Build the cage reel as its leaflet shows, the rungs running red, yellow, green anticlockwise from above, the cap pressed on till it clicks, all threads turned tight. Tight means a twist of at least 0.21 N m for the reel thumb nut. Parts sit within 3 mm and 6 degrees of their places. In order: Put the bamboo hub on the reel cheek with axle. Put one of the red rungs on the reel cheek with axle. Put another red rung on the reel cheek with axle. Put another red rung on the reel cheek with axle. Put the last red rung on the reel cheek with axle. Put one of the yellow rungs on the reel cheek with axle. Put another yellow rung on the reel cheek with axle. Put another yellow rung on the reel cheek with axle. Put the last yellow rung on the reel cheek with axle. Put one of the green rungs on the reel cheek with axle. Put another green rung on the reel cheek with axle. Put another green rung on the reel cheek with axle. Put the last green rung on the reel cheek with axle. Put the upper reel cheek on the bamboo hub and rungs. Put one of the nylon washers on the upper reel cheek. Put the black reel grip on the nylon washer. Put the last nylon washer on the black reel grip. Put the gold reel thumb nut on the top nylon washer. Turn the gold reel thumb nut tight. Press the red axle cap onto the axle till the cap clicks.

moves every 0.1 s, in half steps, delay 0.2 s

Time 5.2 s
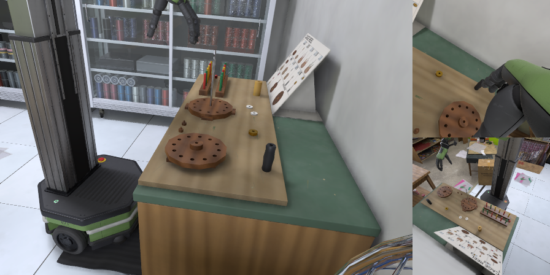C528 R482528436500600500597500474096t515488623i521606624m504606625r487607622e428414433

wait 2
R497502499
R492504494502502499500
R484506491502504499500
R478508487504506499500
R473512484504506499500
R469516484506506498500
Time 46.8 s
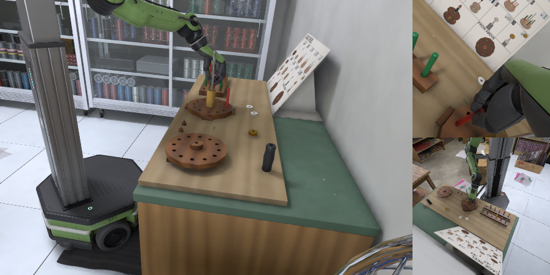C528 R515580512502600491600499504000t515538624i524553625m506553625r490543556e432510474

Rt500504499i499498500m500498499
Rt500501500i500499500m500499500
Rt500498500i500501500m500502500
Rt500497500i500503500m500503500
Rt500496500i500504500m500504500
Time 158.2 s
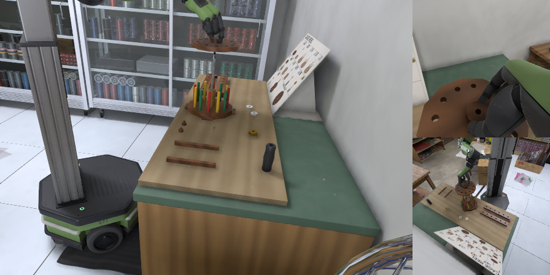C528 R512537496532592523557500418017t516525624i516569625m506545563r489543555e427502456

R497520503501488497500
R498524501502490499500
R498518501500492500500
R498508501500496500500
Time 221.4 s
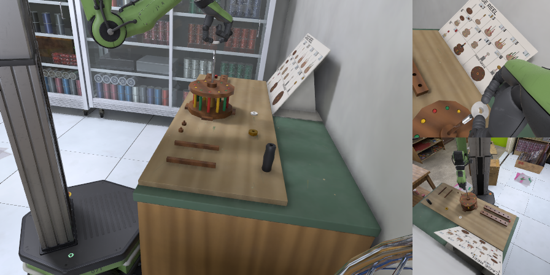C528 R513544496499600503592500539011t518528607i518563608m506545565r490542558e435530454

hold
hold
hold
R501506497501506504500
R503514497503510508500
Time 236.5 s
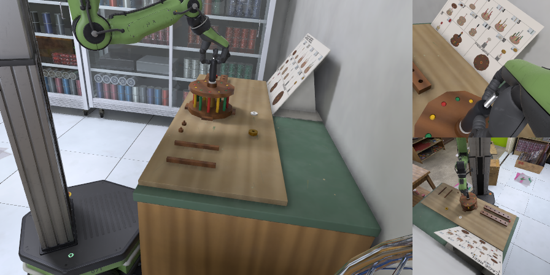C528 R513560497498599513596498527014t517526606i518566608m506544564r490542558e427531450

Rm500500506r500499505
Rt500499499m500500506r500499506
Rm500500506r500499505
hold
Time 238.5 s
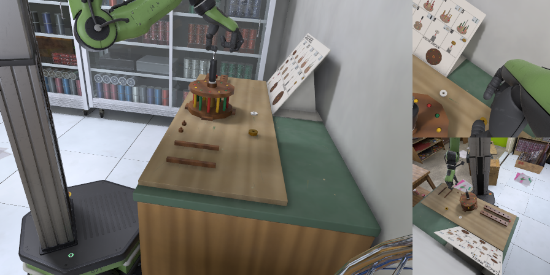C528 R519546468504599509600496491022t517521606i517573608m506544574r490540566e438526423

R532534404497534499500
R534536405497534499500
R536538409497534499500
R536540415498532501500
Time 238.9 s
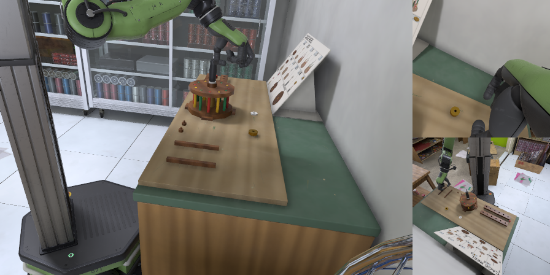C528 R526553448507600506594496466022t517521606i517573608m506544574r490540566e440519409

R536540421499530503500
R531532438499524503500
R523524458498518501500
R511512477500510500500
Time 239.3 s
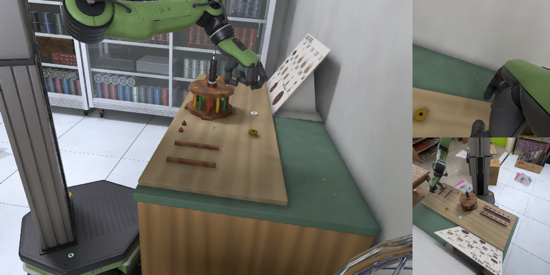C528 R533562431507600503584496446022t517521606i517573608m506544574r490540566e445516405

hold
hold
hold
hold
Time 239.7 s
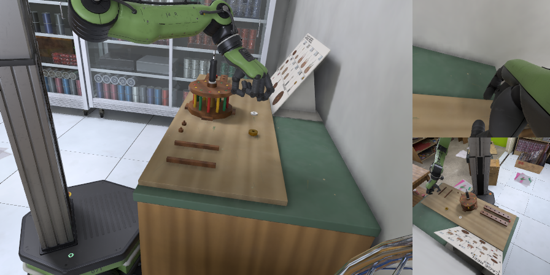C528 R535564427507600503580496440022t517521606i517573608m506544574r490540566e445515405

B500500506
B500500518
B500500533
B500500546
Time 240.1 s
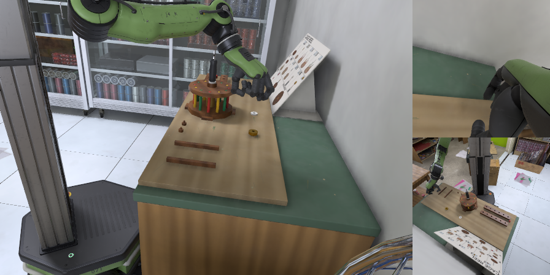C528 R535564428507600503581496441022t517521606i517573608m506544574r490540566e447515406

R501500504 B500500557
B500500565
B500500571
R501498502 B500500575
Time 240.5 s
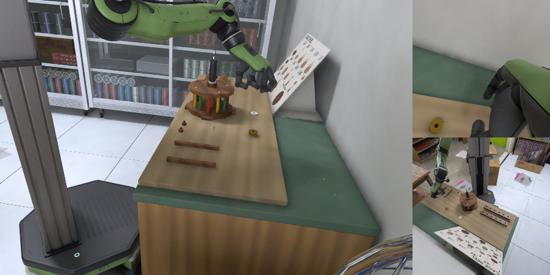C528 R541564450506600504589496454022t517521606i517573608m506544574r490540566e458515417

B500500577
B500500575
R498500501 B500500571
B500500565
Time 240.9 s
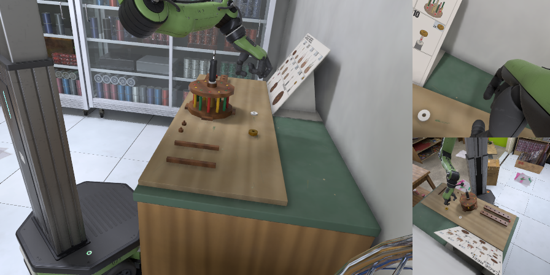C528 R544564485505600505597496475022t517521606i517573608m506544574r490540566e470515434

B500500557
R499500498 B500500547
B500500535
B500500521
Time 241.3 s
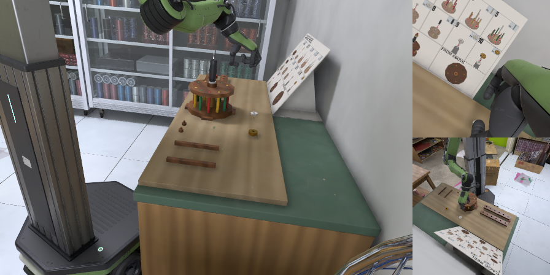C528 R540564514504600506600496493022t517521606i517573608m506544574r490540566e477515449

R499500498
hold
R499500498
hold
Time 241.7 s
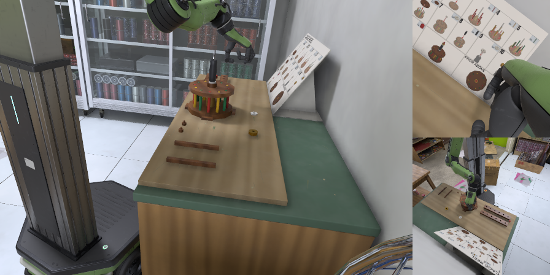C528 R538564522504600506600496498022t517521606i517573608m506544574r490540566e478515452

hold
R501502497
R512510479501502497500
R526522459501504496500
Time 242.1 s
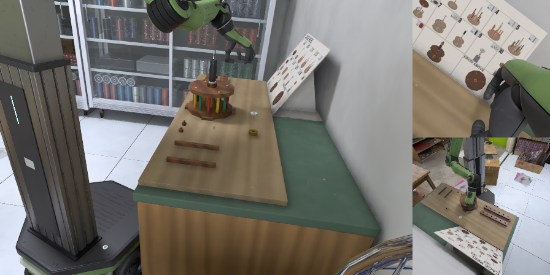C528 R538564522504600506600496498022t517521606i517573608m506544574r490540566e478515452

R535536443502504493500
R539544435
R540552433503504497500
R539556435506506498500
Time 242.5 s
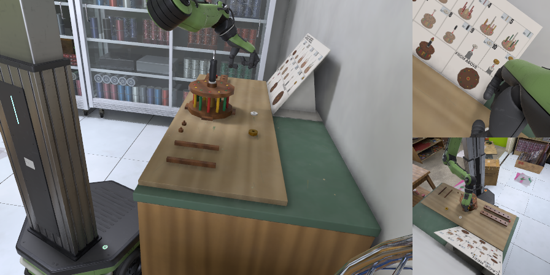C528 R544570512508599507600493496022t517521606i517573608m506544574r490540566e480511444

R535560439506508500500
R530564442505510502500
R522568450504514505500
R515566459505518507500
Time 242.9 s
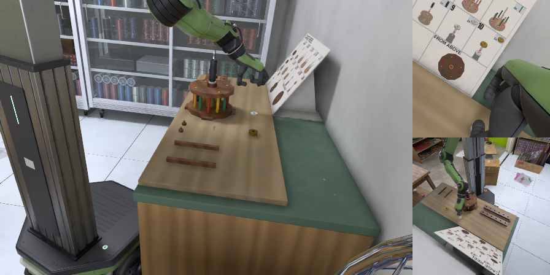C528 R551583499509599510599492491022t517521606i517573608m506544574r490540566e479510442

R510552473505516507500
R504538486504512505500
R502520495
hold
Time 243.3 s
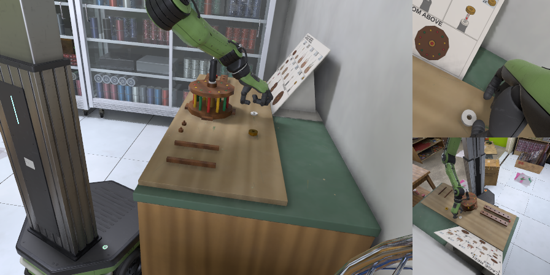C528 R554596491506599512598497480022t517521606i517573608m506544574r490540566e478514447

hold
hold
R503510508500498500500
R503520516501494502500
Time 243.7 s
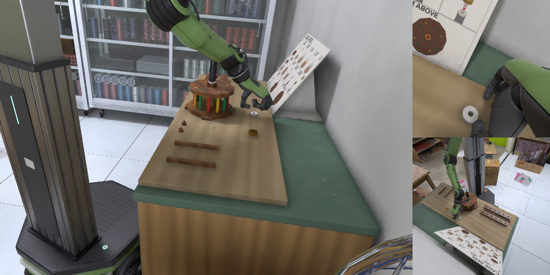C528 R554598491505599513598498478022t517521606i517573608m506544574r490540566e478514448

R503524514501494502500
R502522506501496502500
R501514502
R500504500500498500500
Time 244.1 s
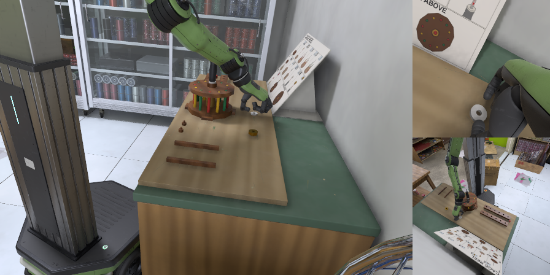C528 R555603493503599514598499482022t517521606i517573608m506544574r490540566e478516454

hold
hold
R500500500
hold
R500502500
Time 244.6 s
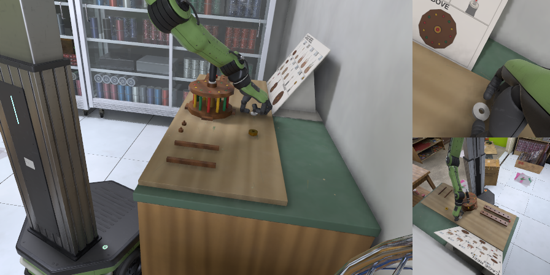C528 R555603493503599514598499482022t517521606i517573608m506544574r490540566e478516454

hold
R500502500t501508500i501491500
Rt501512500i501488500
Ri502488500
Rt500507500i501495500
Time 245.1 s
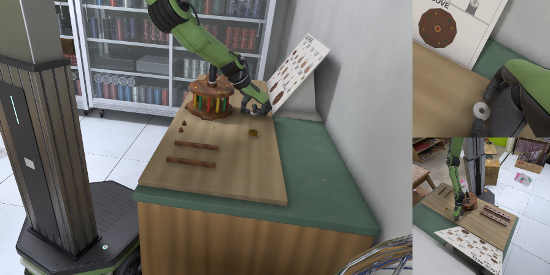C528 R555604493503599514598499483012t517527606i517566608m506544574r490540566e478516455

Rt500496499i501498498
R500504500t500498498i501496496m500500497r500500497
hold
Rt500503499i500495499m500500497r500500497
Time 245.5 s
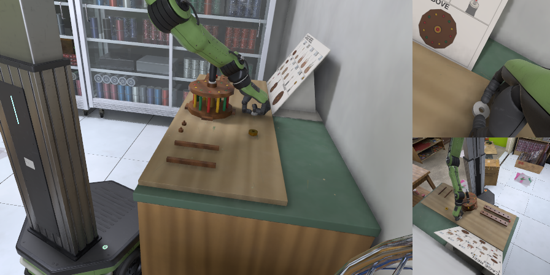C528 R555604493503599514598499482012t517526606i518563608m506544573r490540565e478516455

Ri500496500m500500497r500500497
Rm500500497
Rm500500497r500500497
R499498498500502500500i501495498m500500497r500501497
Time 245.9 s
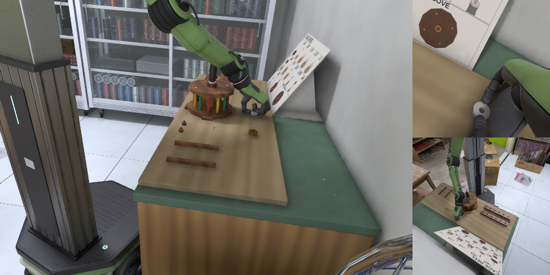C528 R555604493503599514598499483011t518528606i518564608m507544569r490540561e478516455

R499490498500504500500
R500484500500504500500m500501498
R500480500499504498500m500501498r500501499
R500472500499498496500
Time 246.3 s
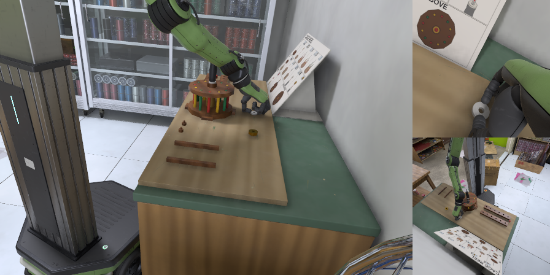C528 R555602493503599514598499480011t518528607i518563608m507544566r490541558e478516453

R500460500497488492500
R494448500499478490500
R489436500500472487500
R481432500500472489500
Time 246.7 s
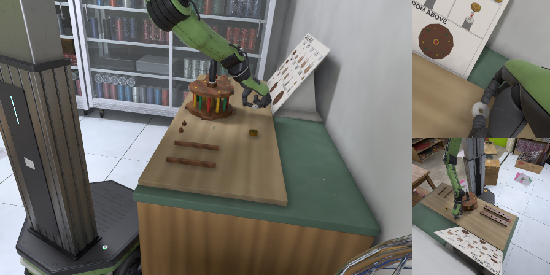C528 R555594493507599513599494488011t518528607i518563608m507545564r490542557e479512445

R471430502501470491500
R456434503502470495500
R443438501504470499500
R435444496501472504500
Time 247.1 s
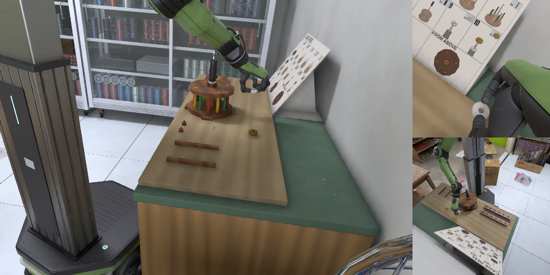C528 R549579494511598515599487510011t518528607i518563608m507545564r490542557e482500429

R431450491499474509500
R440458487498482511500
R459464485496490512500
R479476488497496510500
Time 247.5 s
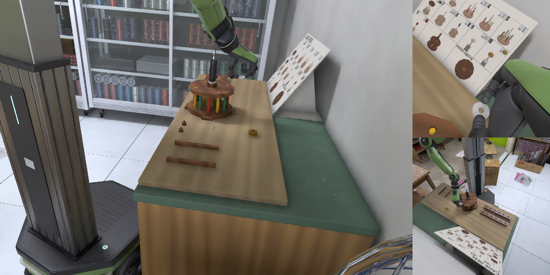C528 R535568493504599516596492528011t518528607i518563608m507545564r490542557e491480420

R494488494
R499496496
hold
hold
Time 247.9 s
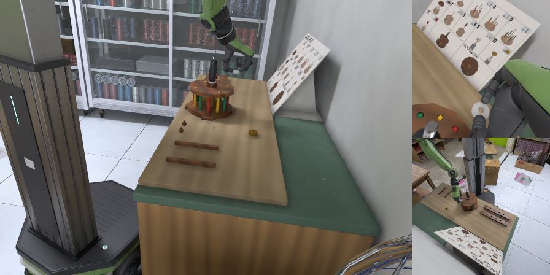C528 R533564491499599515596496529011t518528607i518563608m507545564r490542557e497469422

R499496498500500500500e503494501
R500482500e500480500
R500466500e500464500
R499452498e508446506
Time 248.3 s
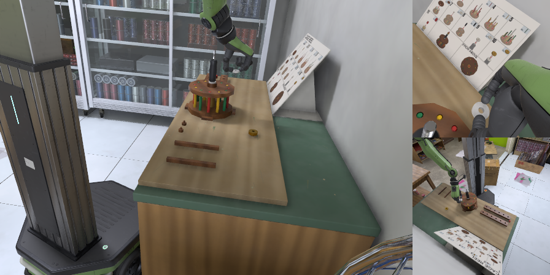C528 R532564491499599515596497529011t518528607i518563608m507545564r490542557e498468422

R499448498e512438509
R500450500e506446506
R500460500e492466494
R499474498e488486491
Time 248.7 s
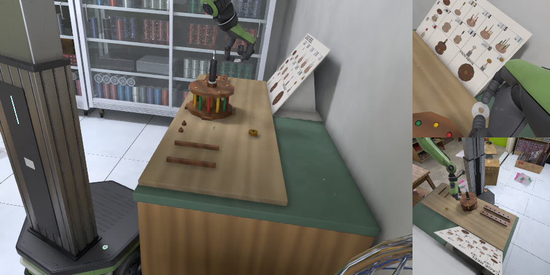C528 R533552491499599515596497529011t518528607i518563608m507545564r490542557e499455423

Re494498494
hold
hold
hold
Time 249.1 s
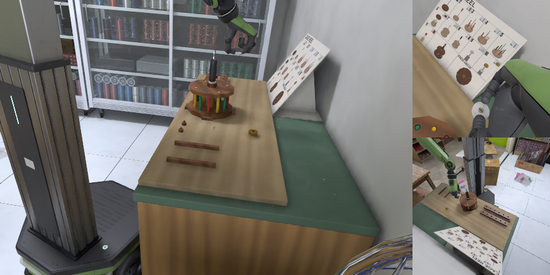C528 R532549491499599515596497529011t518528607i518563608m507545564r490542557e497453422

hold
R474490509499502503500
R447482517
R430478523497500503500
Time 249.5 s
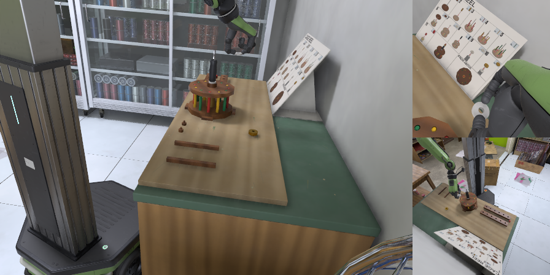C528 R531548492498599515596497529011t518528607i518563608m507545564r490542557e498453422

R423480523499496503500
R435490519499492503500
R454500514499490503500t500501499r500501500
R477504506t500500499i500497499m500500501r500500501
